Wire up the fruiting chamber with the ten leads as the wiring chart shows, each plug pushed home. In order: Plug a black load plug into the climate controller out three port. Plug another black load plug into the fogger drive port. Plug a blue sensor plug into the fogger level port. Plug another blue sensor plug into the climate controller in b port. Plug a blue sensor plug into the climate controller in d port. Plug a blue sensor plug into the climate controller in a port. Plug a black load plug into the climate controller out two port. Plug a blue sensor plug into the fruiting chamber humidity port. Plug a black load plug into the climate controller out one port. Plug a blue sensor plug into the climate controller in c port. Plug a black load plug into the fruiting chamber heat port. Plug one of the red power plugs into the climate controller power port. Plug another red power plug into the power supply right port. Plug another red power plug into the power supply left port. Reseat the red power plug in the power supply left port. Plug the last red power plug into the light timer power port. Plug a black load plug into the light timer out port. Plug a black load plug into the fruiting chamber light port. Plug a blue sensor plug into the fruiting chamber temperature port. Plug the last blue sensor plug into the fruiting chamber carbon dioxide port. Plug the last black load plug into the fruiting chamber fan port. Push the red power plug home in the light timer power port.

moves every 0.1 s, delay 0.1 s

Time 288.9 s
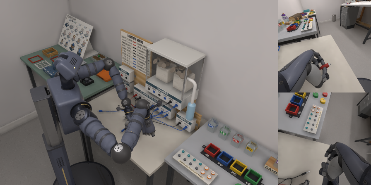C538 R508771507492585551541550424009t518530606i518564608m507543574r490540566l478539560e473728428 L476823547472590465422500563001t518464605i518441607m506455562r490458556l478458551e437729632

L472476508500514500500t503479486i505520486
L471479510500514501500t503476484i505522484
L470481514500513501500t504474481i506524481
L470482516500513500500
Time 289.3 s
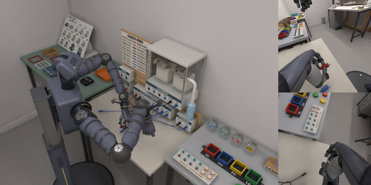C538 R508771507492585551541550424009t518530606i518564608m507543574r490540566l478539560e473728428 L462811551465589472438500578000t518463605i518441607m506455562r490458556l478458551e431723640

L470483517500513500500
L470484517500512500500t504475482
L473485516500511500500
L478488513501510500500
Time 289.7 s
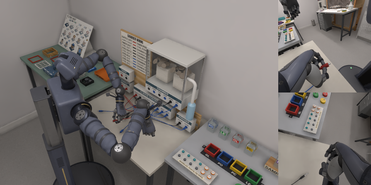C538 R508771507491585551541550424009t518530606i518564608m507543574r490540566l478539560e473728428 L450804559461590479454500589000t518462605i518441607m506455562r490458556l478458551e423720648

L485492508501507500500
L493497503
hold
hold
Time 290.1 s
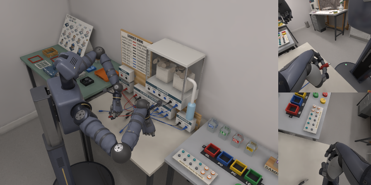C538 R508771507492585551541550424009t518530606i518564608m507543574r490540566l478539560e473728428 L443800564460590484463500593000t518462605i518441607m506455562r490458556l478458551e418718651

hold
hold
L499500498
hold
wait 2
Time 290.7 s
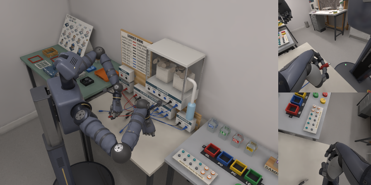C538 R508771507492585551541550424009t518530606i518564608m507543574r490540566l478539560e473728428 L443800563459590484463500593000t518462605i518441607m506455562r490458556l478458551e419718651

hold
L508503495500496500500
L518507491500492500500
L528511487500489500500
L535513485500486499500
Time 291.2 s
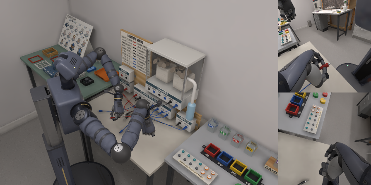C538 R508771507492585551541550424009t518530606i518564608m507543574r490540566l478539560e473728428 L448802561460590481456500590000t518462605i518441607m506455562r490458556l478458551e420718650

L539513484500485499500
L539514485500484500500
L539515487500484500500
L540516489501484499500
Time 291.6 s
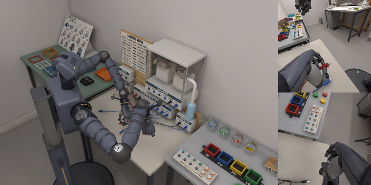C538 R508771507492585551541550424009t518530606i518564608m507543574r490540566l478539560e473728428 L465808554465590472438500578000t518462605i518441607m506455562r490458556l478458551e429721642

L540517492501484498500
L540518495501484498500
L539520498502484498500
L538521501502485498500
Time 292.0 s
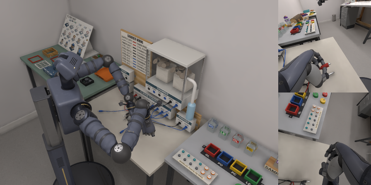C538 R508771507492585551541550424009t518530606i518564608m507543574r490540566l478539560e473728428 L483816551474590467421500561000t518462605i518441607m506455562r490458556l478458551e436724632

L538521503502485498500
L538521504503486498500
L533522504502488498500
L528522504502490499500
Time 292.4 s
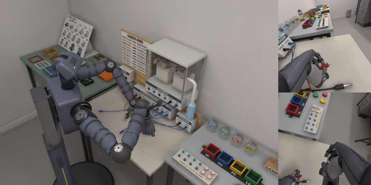C538 R508771507492586551541550424009t518530606i518564608m507543574r490540566l478539560e473728428 L499825552483592465410500544000t518462605i518441607m506455562r490458556l478458551e442729622

L520522504501493499500
L514520502
L508517502501499499500
L504511501t503482488i504519487
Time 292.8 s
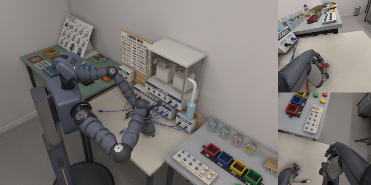C538 R508771507492585551541550424009t518530606i518564608m507543574r490540566l478539560e473728428 L508834553486593465407500536000t518462605i518441607m506455562r490458556l478458551e444738617

L502505501t501493497i501507497
Lt500501500i500499500
Lt499502500i499498500
Lt500503501i500497500
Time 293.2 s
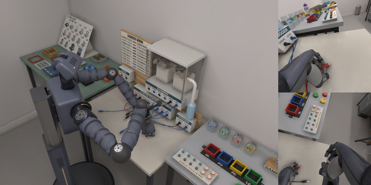C538 R508771507492585551541550424009t518530606i518564608m507543574r490540566l478539560e473728428 L509836553487593465407500536002t518464606i518440607m506455562r490458556l478458551e444741616

Lt500504500i500496500
L499501500t499509501i499493500m500501505r500500503l500502504
Lm500501506r500501504l500501503
Li499495500m500500506r500502507l501502506
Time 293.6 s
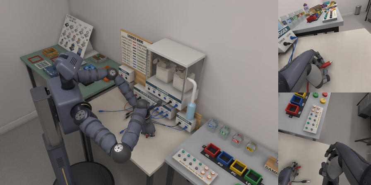C538 R508771507492585551541550424009t518530606i518564608m507543574r490540566l478539560e473728428 L509836553487593465407500536010t518470606i518434607m506456565r490458558l478459553e444741616

Lt499504500i500499500m500500506r500501504l501500503
L500499500i500501500m500500506r500499504l500500503
L500493500t500498500i501503500r500500503l500500503
L500485500t501491498i501507498m500500499r500501501l501500501
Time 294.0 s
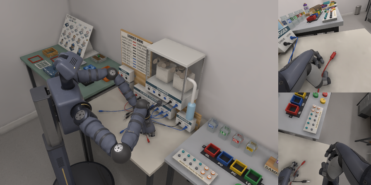C538 R508771507492585551541550424009t518530606i518564608m507543574r490540566l478539560e473728428 L508836553487593465407500536016t517475606i517432607m506456573r490458563l478460557e444741616

L498476502t501485495i502511495m500500497r500500498l501500498
L496471504t500502501i500499501m500500501r500501501l501501501
L496473505i499495502m500500502r500500502l500500501
L495479505r500500502l500500502
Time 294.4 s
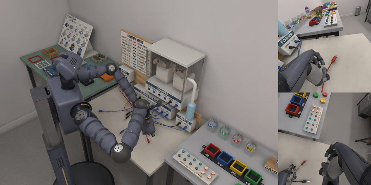C538 R508771507492585551541550424009t518530606i518564608m507543574r490540566l478539560e473728428 L507826554487593465407500536005t518467604i518438606m506457572r490460564l479461558e444731617

L497488503m500500501r500500501l500500501
Lm500500501
hold
hold
L492494504500506501500t500497499i500502500e494503515
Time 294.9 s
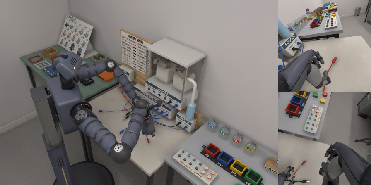C538 R508771507492585551541550424009t518530606i518564608m507543574r490540566l478539560e473728428 L506821555487593465407500536014t518473607i517433607m506457574r490460566l479461560e443726619

L484487509500513501500t501489496i502509496m500500498r500500498l500500498e488506529
L479484517501520502500t500497499i500502499m500500501r500500501l501500500
L475484523503525505500t501490496i502509496m500500498r500500498l500500499
L473487528505529507500t499503502i499498503m500500501r500500501l500500501
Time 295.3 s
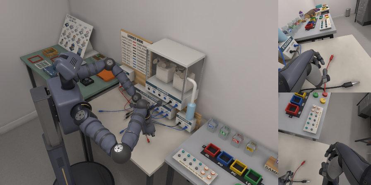C538 R508771507492585551541550424009t518530606i518564608m507543574r490540566l478539560e473728428 L500817559480593469414498552004t518467604i519439605m506457573r490460565l479461559e439728628

L473490531507531509500t500498500i500504500m500500499r500500499l500500499
L474494534510532509500t500506503i499495503m500500502r500500501l500500501
L476497535512532508500t500504501m500500501r500500501e503502496
L476498536513532507500e503503496
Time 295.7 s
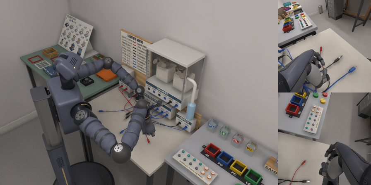C538 R508771507492585551541550424009t518530606i518564608m507543574r490540566l478539560e473728428 L488813573460592493446483582003t518466605i518440606m506457573r490460565l478461559e436729634

L475500536514532506500e501502498
L475499537513532504500l501500500e500500501
L475499538511533502500e495500508
L475499540509534501500e490495513
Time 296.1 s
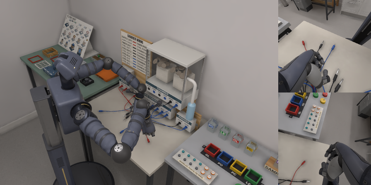C538 R508771507492585551541550424009t518530606i518564608m507543574r490540566l478539560e473728428 L478812591459586530490463592009t518470606i518436608m506457574r490460566l478461560e436729634

L474500542506534500500
L474499543503534500500
L474499543500534501500
L475499543497534503500
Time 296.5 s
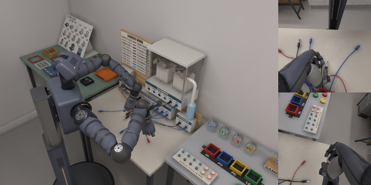C538 R508771507492585551541550424009t518530606i518564608m507543574r490540566l478539560e473728428 L468811610482582554535454582009t518470606i518436608m506457574r490460566l479461560e430726641

L476499544495533505500
L477499543494532508500
L477499543494532510500
L478499542494532512500
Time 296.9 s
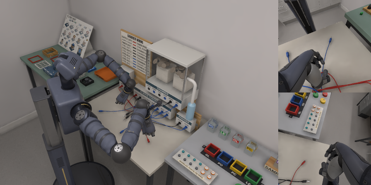C538 R508771507492585551541550424009t518530606i518564608m507543574r490540566l478539560e473728428 L458811629503585552573463557009t518470606i518436608m506457574r490460566l479461560e420724652

L479499542496531513500
L479499542497531513500
L480500543498532513500e480500513
L484503544500532512500e481502512
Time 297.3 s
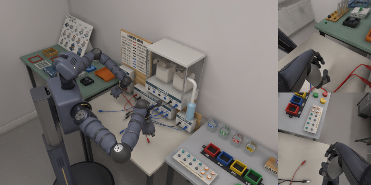C538 R508771507492585551541550424009t518530606i518564608m507543574r490540566l478539560e473728428 L449811647510590542597481517009t518470606i518436608m506457574r490460566l479461560e411723658

L488506545502532510500e481501511
L494509546503533507500e477507513
L500512546503534505500e471519516
L506515545503532503500e470525515
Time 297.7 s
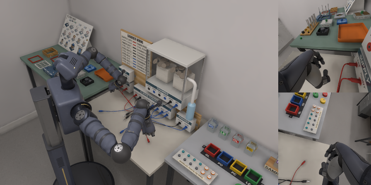C538 R508771507492585551541550424009t518530606i518564608m507543574r490540566l478539560e473728428 L443813666516592537595496469009t518470606i518436608m506457574r490460566l479461560e402725664

Re500501499 L510517541502528500500e470525512
L510515532502522499500e476520509
Re500500500 L508510523501515499500e482515505
L505505511501508499500e489508503
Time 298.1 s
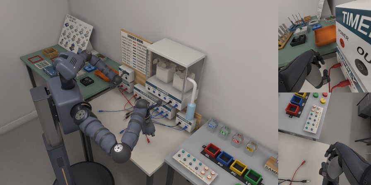C538 R508771507492585551541550424009t518530606i518564608m507543574r490540566l478539560e473728428 L447820683527591531575500433009t518470606i518436608m506457574r490460566l479461560e389734669

hold
L501500500
L501500500500500500500
hold
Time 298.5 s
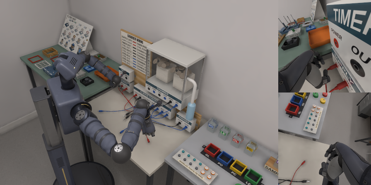C538 R508771507492585551541550424009t518530606i518564608m507543574r490540566l478539560e473728428 L448821686530591529570500428009t518470606i518436608m506457574r490460566l479461560e387736670

L501501501
L505504505
L510507509500500499500
L511509509
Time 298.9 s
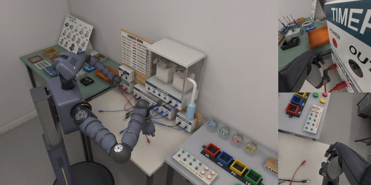C538 R508771507492585551541550424009t518530606i518564608m507543574r490540566l478539560e473728428 L449822687530591529569500428009t518470606i518436608m506457574r490460566l479461560e388737670

L508511507
L505510505
L503507502
L501504501
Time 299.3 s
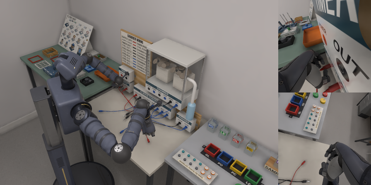C538 R508771507492585551541550424009t518530606i518564608m507543574r490540566l478539560e473728428 L453826691530591529569500428009t518470606i518436608m506457574r490460566l479461560e391739668

hold
hold
Lt500496500i500504500
Lt500495500i500505500
Li500505500
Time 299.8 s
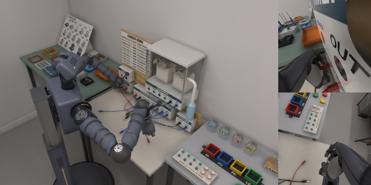C538 R508771507492585551541550424009t518530606i518564608m507543574r490540566l478539560e473728428 L453827691531591529569500428008t518470606i518436608m506457574r490460566l479461560e391740668

Lt500502500i501505500
Li501505500
L499500500t500497498i501505497
Lt502484492i503514490m500500497r500500497l500500498
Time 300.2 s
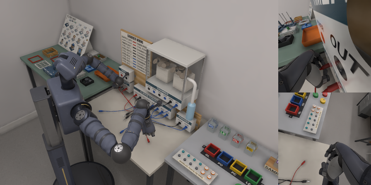C538 R508771507492585551541550424009t518530606i518564608m507543574r490540566l478539560e473728428 L453827691530591529569500428005t518469606i519442609m506457574r490460566l479461560e391740668

Lt503474485i505521483
Lt504474483i506522482m500500497r500500497l501500497
Lt504473482i506524482m500500497r500500497l501499497
Lm500500497r500500497
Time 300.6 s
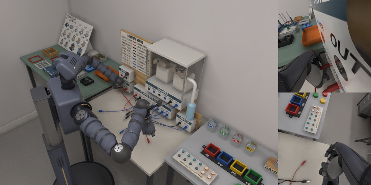C538 R508771507492585551541550424009t518530606i518564608m507543574r490540566l478539560e473728428 L453827691530591529569500428000t518465605i519444607m506456571r490460563l479461557e391740668

Lt503474483m500500497r500500497l500500498
Lt503475483m500500497r500500497l500500498
hold
Li506525481m500500497r500499497l500499498
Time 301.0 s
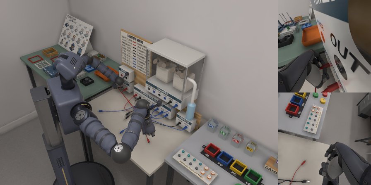C538 R508771507492585551541550424009t518530606i518564608m507543574r490540566l478539560e473728428 L453827691530591529569500428000t518464605i519443607m506456567r490460560l479460554e392740668

L499499501
L499498501
Lm500499498r500499499l500499499
hold
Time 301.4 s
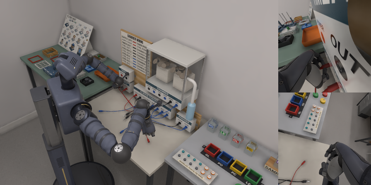C538 R508771507492585551541550424009t518530606i518564608m507543574r490540566l478539560e473728428 L453827691530591529569500428000t518464605i519443607m506456564r490459557l479459552e391740668

hold
L497499499r499499499l500499499
L495499497
L494499495
L492499494
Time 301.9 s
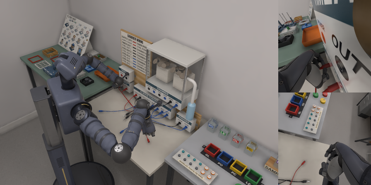C538 R508771507492586551541550424009t518530606i518564608m507543574r490540566l478539560e473728428 L453827691531591529569500428000t518464606i519443608m506455563r490458556l478458551e391740668

L490499492
L490499491
L491499492
L494500495
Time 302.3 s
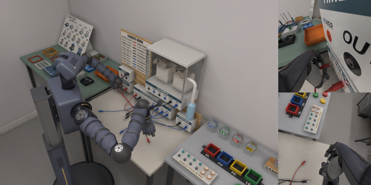C538 R508771507492585551541550424009t518530606i518564608m507543574r490540566l478539560e473728428 L450827688530591529569500428000t518464605i519443608m506455563r490458556l478458551e389740669

L495502496
L496501496
L495500495
L495499495
